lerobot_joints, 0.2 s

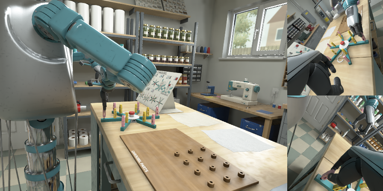R joints 51 48 -84 133 40 -53 21, 287 -60 80, 1 4 -100, 39 92 4, 0, tips 15 36 124, 16 57 125, 7 44 63. L joints 52 60 -61 126 71 -59 0, 377 164 153, 0 0 -100, -50 87 0, 6, tips 17 -31 107, 18 -62 108, 6 -44 74. Torso joints 433. Base. Camera -95 -855 316, 62 76 -19, 78 -62 5
{"right_j1.pos": 50.9, "right_j2.pos": 47.8, "right_j3.pos": -83.9, "right_j4.pos": 133.4, "right_j5.pos": 39.5, "right_j6.pos": -53.0, "right_j7.pos": 21.2, "right_grip.pos": 0, "right_thumb_x.pos": 14.8, "right_thumb_y.pos": 35.7, "right_thumb_z.pos": 124.0, "right_index_x.pos": 15.9, "right_index_y.pos": 56.9, "right_index_z.pos": 125.4, "right_middle_x.pos": 6.9, "right_middle_y.pos": 44.2, "right_middle_z.pos": 63.4, "left_j1.pos": 52.1, "left_j2.pos": 60.1, "left_j3.pos": -60.6, "left_j4.pos": 126.4, "left_j5.pos": 70.5, "left_j6.pos": -58.7, "left_j7.pos": 0.2, "left_grip.pos": 7, "left_thumb_x.pos": 17.1, "left_thumb_y.pos": -31.5, "left_thumb_z.pos": 106.7, "left_index_x.pos": 18.0, "left_index_y.pos": -62.3, "left_index_z.pos": 107.7, "left_middle_x.pos": 6.4, "left_middle_y.pos": -43.5, "left_middle_z.pos": 73.7, "t1.pos": 432.5, "forward.pos": 0.0, "left.pos": 0.0, "turn_left.pos": 0.0}

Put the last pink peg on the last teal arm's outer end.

{"right_j1.pos": 50.1, "right_j2.pos": 47.6, "right_j3.pos": -84.2, "right_j4.pos": 132.7, "right_j5.pos": 38.7, "right_j6.pos": -52.4, "right_j7.pos": 21.0, "right_grip.pos": 0, "right_thumb_x.pos": 17.2, "right_thumb_y.pos": 52.3, "right_thumb_z.pos": 118.1, "right_index_x.pos": 18.5, "right_index_y.pos": 40.6, "right_index_z.pos": 119.2, "right_middle_x.pos": 6.8, "right_middle_y.pos": 44.1, "right_middle_z.pos": 63.2, "left_j1.pos": 52.2, "left_j2.pos": 60.1, "left_j3.pos": -60.6, "left_j4.pos": 126.3, "left_j5.pos": 70.5, "left_j6.pos": -58.7, "left_j7.pos": 0.2, "left_grip.pos": 7, "left_thumb_x.pos": 17.1, "left_thumb_y.pos": -31.4, "left_thumb_z.pos": 106.7, "left_index_x.pos": 18.0, "left_index_y.pos": -62.2, "left_index_z.pos": 107.7, "left_middle_x.pos": 6.4, "left_middle_y.pos": -43.6, "left_middle_z.pos": 73.9, "t1.pos": 432.5, "forward.pos": -0.1, "left.pos": -0.1, "turn_left.pos": 0.0}
